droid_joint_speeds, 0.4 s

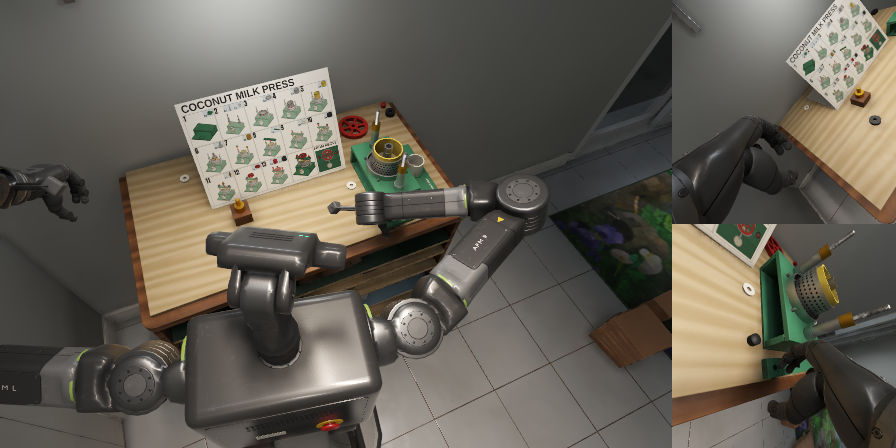R joints 114 58 -122 133 55 -95 96, 379 -310 60, -14 -27 -95, 89 -45 0, 51, tips 15 14 125, 24 79 126, 6 80 125, -10 40 66, -21 39 60. L joints 121 81 -74 112 98 -95 24, 368 370 319, 0 0 -100, -98 18 0, 28, tips 15 -25 125, 24 -68 126, 6 -68 125, -10 -40 66, -22 -39 59. Torso joints 292. Base. Camera -194 -41 977, 54 -11 -83, -19 -98 1

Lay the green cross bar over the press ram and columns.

[-0.03, 0.00, -0.01, -0.01, -0.04, 0.02, 0.01, 0.48, 0.000, 0.000, 0.000, 0.000, 0.000, 0.000, 0.000, 0.000, 0.000, 0.000, 0.000, 0.000, 0.000, 0.000, 0.000, 0.00, 0.00, 0.00, 0.00, 0.00, 0.00, 0.00, 0.70, 0.000, 0.000, 0.000, 0.000, 0.000, 0.000, 0.000, 0.000, 0.000, 0.000, 0.000, 0.000, 0.000, 0.000, 0.000, 0.000, 0.000, 0.000, 0.000]
